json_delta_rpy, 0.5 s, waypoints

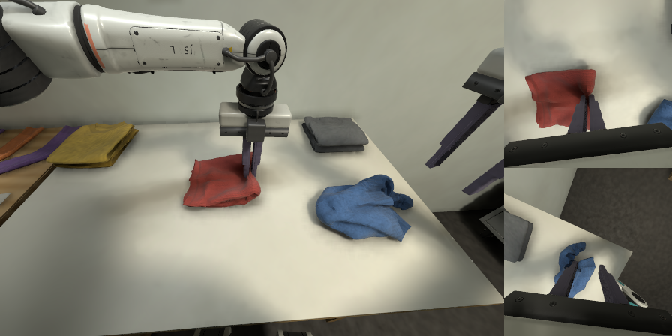R 375 -320 152, 0 0 -100, -93 -37 0, 51. L 460 24 47, -1 7 -100, 11 -99 -7, 7. Base. Head 3 46. Camera 151 4 376, 70 4 -72, 5 -100 0

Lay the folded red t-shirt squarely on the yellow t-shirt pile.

{"right": {"position": {"x": 0.0, "y": 0.4, "z": -0.3}}, "left": {"position": {"x": -9.9, "y": 112.6, "z": 160.9}, "rotation": {"roll": -3.7, "pitch": -0.4, "yaw": 8.7}}, "base": {"forward": -0.2, "left": 0.0, "turn_left": 0.0}}
